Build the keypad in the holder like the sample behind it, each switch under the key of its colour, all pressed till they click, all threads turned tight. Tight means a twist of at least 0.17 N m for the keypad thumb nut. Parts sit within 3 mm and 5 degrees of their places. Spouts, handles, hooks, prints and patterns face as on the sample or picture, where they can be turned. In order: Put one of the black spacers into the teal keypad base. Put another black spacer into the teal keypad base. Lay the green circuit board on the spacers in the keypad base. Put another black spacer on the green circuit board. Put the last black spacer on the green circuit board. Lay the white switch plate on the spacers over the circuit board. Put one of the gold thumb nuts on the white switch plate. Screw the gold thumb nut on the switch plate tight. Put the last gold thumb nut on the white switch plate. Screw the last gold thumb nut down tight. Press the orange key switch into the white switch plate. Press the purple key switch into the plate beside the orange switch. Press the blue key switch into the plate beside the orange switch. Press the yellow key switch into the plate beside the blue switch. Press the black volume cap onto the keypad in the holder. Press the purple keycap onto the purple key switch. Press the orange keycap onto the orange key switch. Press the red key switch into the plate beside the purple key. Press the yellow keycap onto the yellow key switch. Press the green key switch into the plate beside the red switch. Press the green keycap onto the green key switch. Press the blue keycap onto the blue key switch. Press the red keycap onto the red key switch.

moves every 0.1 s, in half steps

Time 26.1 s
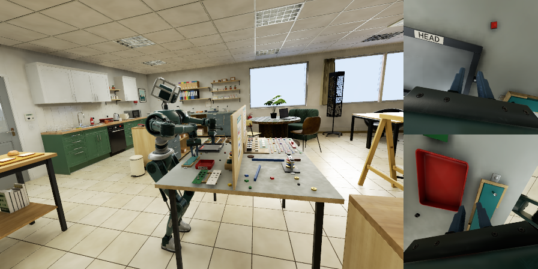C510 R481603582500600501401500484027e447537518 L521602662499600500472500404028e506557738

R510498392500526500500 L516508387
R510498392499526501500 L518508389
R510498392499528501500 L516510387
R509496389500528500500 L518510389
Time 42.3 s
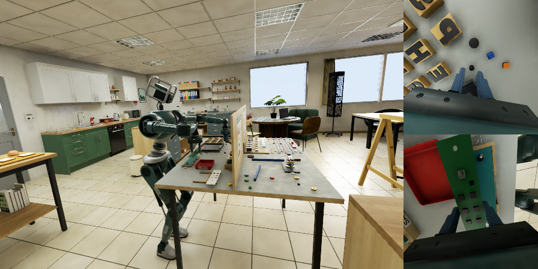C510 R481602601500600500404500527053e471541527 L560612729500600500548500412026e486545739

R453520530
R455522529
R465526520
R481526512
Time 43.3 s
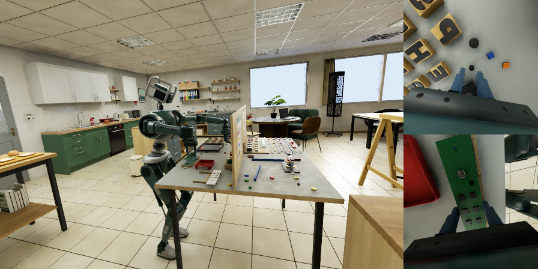C510 R473609607500600500404500527053e474546532 L560612729500600500548500412026e486545739

R500510500
R500512500
R500512500
R500512500
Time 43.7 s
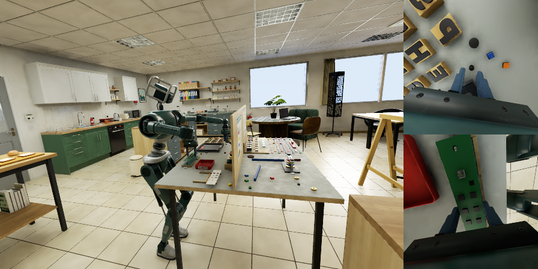C510 R473611607500600500404500527053e473548532 L560612729500600500548500412026e486545739

R500512500
R500510500
R500510500
R500512500
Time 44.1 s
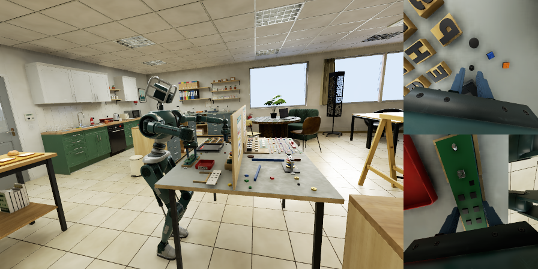C510 R473613607500600500404500527053e473549532 L560612729500600500548500412026e486545739

R500512500
R500510500
R500506500
hold
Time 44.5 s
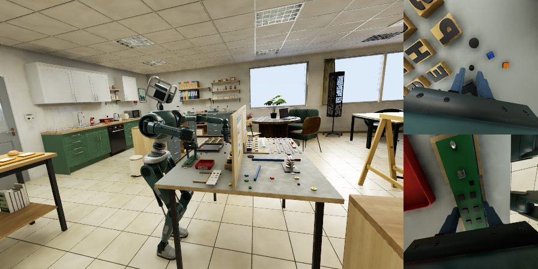C510 R473615607500600500404500527053e473550532 L560612729500600500548500412026e486545739

hold
R500500500
L500504500
L501518499
L503536497
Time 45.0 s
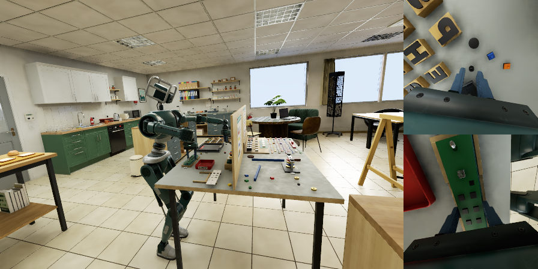C510 R473615607500600500404500527053e473550532 L560615729500600500548500412026e486545738

L501542499
L500538500
L500522500
hold
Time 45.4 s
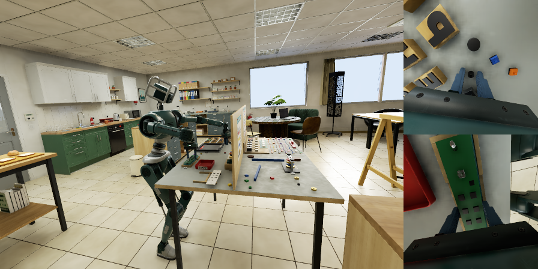C510 R473615607500600500404500527053e473550532 L560621728500600500548500412026e487548737

hold
R500500500500500500511 L500500500500500500474
hold
hold
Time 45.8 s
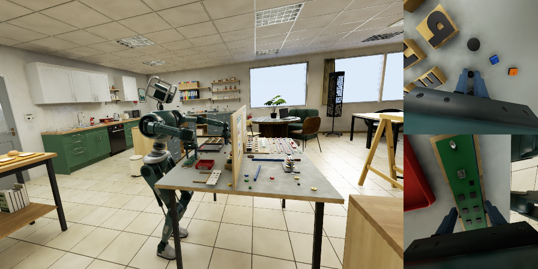C510 R473615607500600500404500527063e473550532 L560621728500600500548500412014e487548737

hold
R500498500 L500494500
R500484500 L499472499
R501466496 L494446495
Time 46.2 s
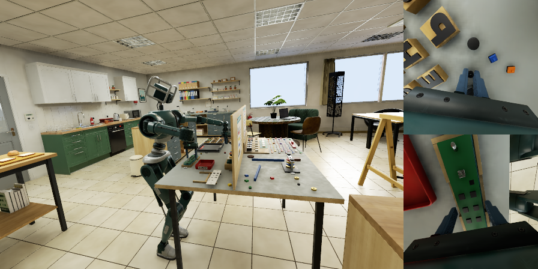C510 R473613607500600500404500527064e473549532 L560617728500600500548500412013e487547737

R499454472 L480432474
R498450446 L463432452
R498460417 L446454429
R498476398 L436480416499498501500
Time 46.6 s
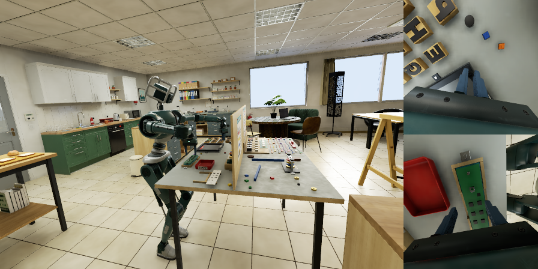C510 R472604594500600501404500527064e467543522 L551606717501600500548500412013e481542742

R498486392 L432496411
R500486391 L432500411
R500486391 L432500411
R500486391 L432500411500498500500
